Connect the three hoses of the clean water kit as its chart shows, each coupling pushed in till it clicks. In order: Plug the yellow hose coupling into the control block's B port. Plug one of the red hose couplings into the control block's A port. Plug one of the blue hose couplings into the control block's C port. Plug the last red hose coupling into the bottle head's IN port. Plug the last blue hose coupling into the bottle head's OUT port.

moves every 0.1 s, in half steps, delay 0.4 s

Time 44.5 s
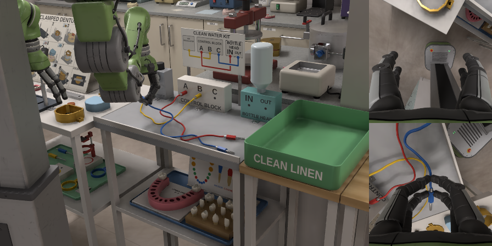C524 R464632592502600494407500463000t518495647i518507647m482512645r482490645e453594523 L380619574500600500598500478126t518574647i518426647m482426647r482574647e352584507

R563496495498550498500
R565500495498550498500
R567504495498550500500
R571508496498548500500
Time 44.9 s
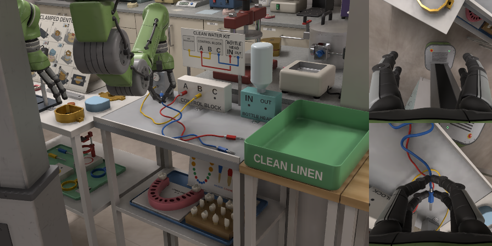C524 R479630591499600492400500506000t518495647i518507647m482512645r482490645e459590524 L380619573500600500597500478126t518574647i518426647m482426647r482574647e352584507

R575516498498546500500
R576524503500540500500
R560530506500524500500
R539530510
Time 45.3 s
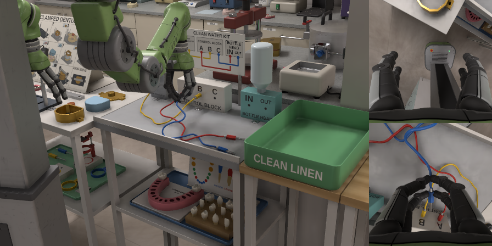C524 R492632590496599491408500538000t518495647i518507647m482512645r482490645e466590527 L380619573500600500597500478126t518574647i518426647m482426647r482574647e352584507

R517518506500502498500
hold
hold
hold
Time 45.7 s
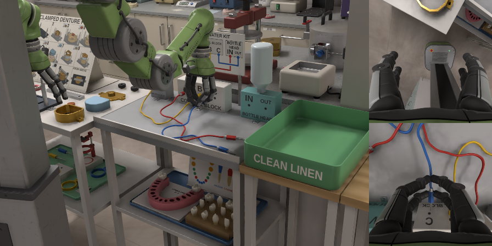C524 R506638592493599490417500556000t518495647i518507647m482512645r482490645e473589531 L381619573500600500597500478126t518574647i518426647m482426647r482574647e352584507

hold
hold
hold
R498498500
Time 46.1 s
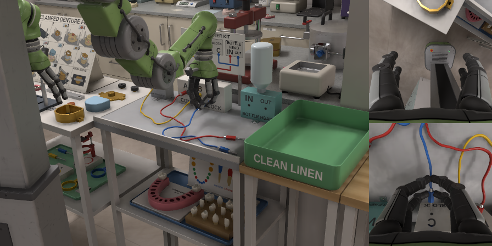C524 R506639592494599491417500556000t518495647i518507647m482512645r482490645e473589531 L380619573500600500597500478126t518574647i518426647m482426647r482574647e352584507

R498498500
hold
hold
hold
R501498504
